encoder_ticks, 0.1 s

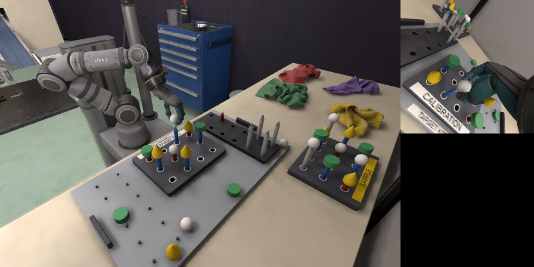R joints -64 -53 -29 132 -46 67 40, 329 40 133, 0 0 -100, 100 9 0, 25, tips 13 20 105, 20 58 105, 6 58 106. Torso joints 431. Base. Camera 799 -297 514, -57 55 -61, 70 71 -1
1325,1448,1715,3550,1524,2813,2507,25,13,20,105,20,58,105,6,58,106,431,0,0,2048

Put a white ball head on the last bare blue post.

1326,1446,1714,3555,1522,2810,2508,10,13,27,103,19,55,104,5,54,104,431,0,0,2048
